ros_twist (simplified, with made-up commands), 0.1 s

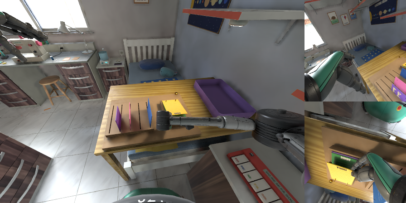R 476 -119 92, 91 -31 -26, -26 6 -96, 0, tips 15 41 124, 23 54 126, 6 55 125, -10 43 56, -22 42 51. L 491 387 456, 25 -42 -87, -95 6 -30, 96, tips 15 12 123, 21 -106 124, 4 -106 125, -13 -107 122, -28 -104 102. Base. Head -2 41. Camera 104 -3 555, 73 -2 -69, -3 -100 0

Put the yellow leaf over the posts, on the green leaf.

right_twist: {linear: {x: -0.004, y: 0.003, z: 0.010}, angular: {x: -0.09, y: 0.70, z: 0.00}}
right_gripper: {position: 0.000}
right_thumb: {thumb_x: 0.000, thumb_y: -0.009, thumb_z: 0.003}
right_index: {index_x: 0.000, index_y: 0.000, index_z: 0.000}
right_middle: {middle_x: -0.001, middle_y: 0.011, middle_z: 0.002}
right_ring: {ring_x: 0.000, ring_y: 0.000, ring_z: 0.000}
right_little: {little_x: 0.000, little_y: 0.000, little_z: 0.000}
left_twist: {linear: {x: 0.000, y: 0.000, z: 0.000}, angular: {x: 0.00, y: 0.00, z: 0.00}}
left_gripper: {position: 0.096}
left_thumb: {thumb_x: 0.000, thumb_y: 0.000, thumb_z: 0.000}
left_index: {index_x: 0.000, index_y: 0.000, index_z: 0.000}
left_middle: {middle_x: 0.000, middle_y: 0.000, middle_z: 0.000}
left_ring: {ring_x: 0.000, ring_y: 0.000, ring_z: 0.000}
left_little: {little_x: 0.000, little_y: 0.000, little_z: 0.000}
cmd_vel: {linear: {x: 0.000, y: 0.000}, angular: {z: 0.00}}
head: {pan: 0.00, tilt: 0.00}
